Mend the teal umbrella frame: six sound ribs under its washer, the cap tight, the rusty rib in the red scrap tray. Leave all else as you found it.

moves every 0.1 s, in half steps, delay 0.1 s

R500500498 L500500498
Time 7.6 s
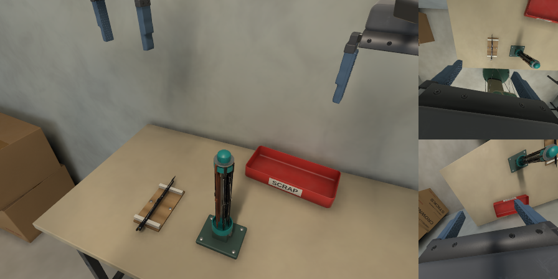C537 R563542325500600500417500556110e615506211 L461532377500600500583500444110e339500356

R490504500500514500500
R473510504500536500460
R456514507500562500460e481472517
R448516509500582500460e474462520
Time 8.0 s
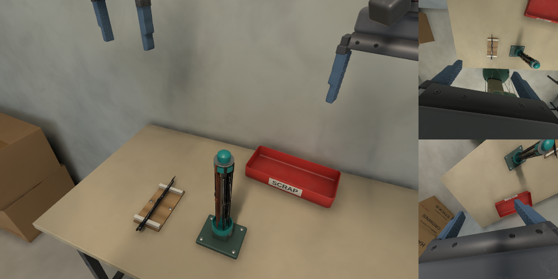C537 R559544326500600500434500575110e613503213 L461532377500600500583500444110e339500356

R446514509500594500500e470456521
R445514511500600500460e466454521
R452510510502600500476e464454518
R452510510502602500500e460452520
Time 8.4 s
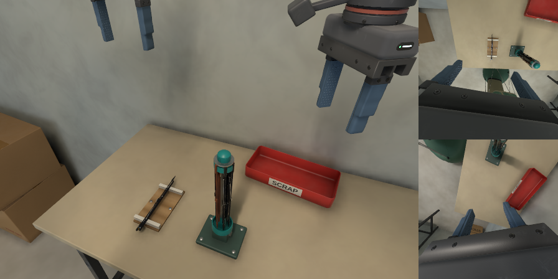C537 R547547329500600500500500600046e605493217 L461532377500600500583500444110e339500356

R456510511500600500500e458450519 L499498496
R456512511500600500500e454450521
R458512511500602500500e450448518
R458514509502602500500e446446517
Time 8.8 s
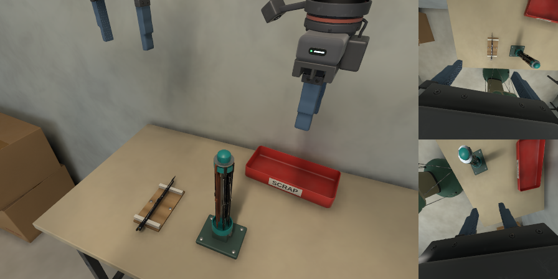C537 R538549331500600499567501574046e595481220 L461532377500600500583500444110e339500356

R460516509502602500500e442446517
R460516508500600500500e440448518
R460518508500600500500e434446519
R460518509500602500500e428444520
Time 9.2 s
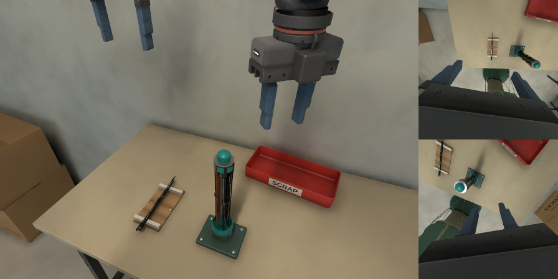C537 R529553334500600499600500508046e582469223 L461532377500600500583500444110e339500356

R460520509500602500500e421446521
R458522509500602500500e415446522
R458526507500600500500e409448523
R458528507500600498500
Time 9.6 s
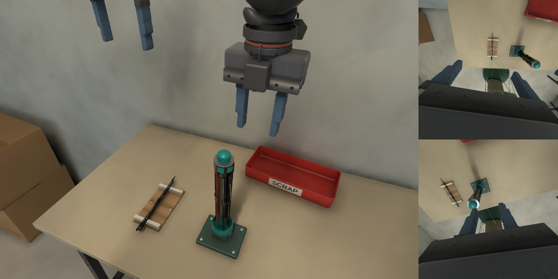C537 R521557336500600499584500446046e569460226 L461532377500600500583500444110e339500356

R456532509500598498500e430472533
R456534511502594500500e479504539
R464540508502580500500e509522542
R475540504500554500500e516524539
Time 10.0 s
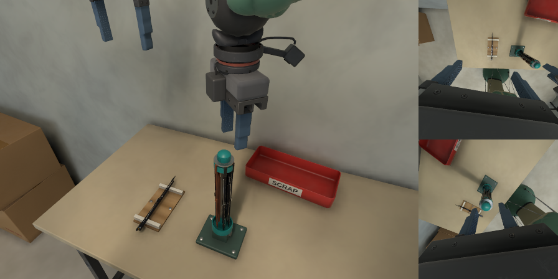C537 R511565338500600500523500403046e555455233 L461532377500600500583500444110e339500356

R484528499500530500500e511518528
hold
hold
hold
